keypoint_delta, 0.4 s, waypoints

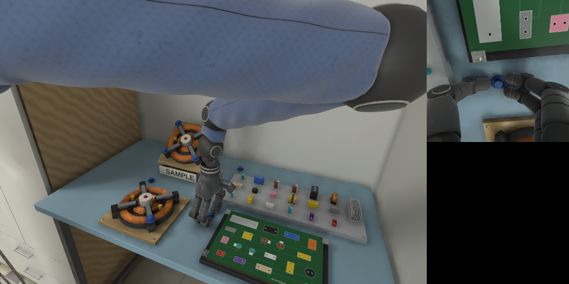R -4 581 627, 0 100 0, -53 0 -85, 25, tips 0 -25 158, 15 22 160, -15 22 160. Base. Camera 583, 1 44 90, 100 -1 0

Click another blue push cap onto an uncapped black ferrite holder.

R500500500489501482512501518t500505500i500493500m500493500 B500500500
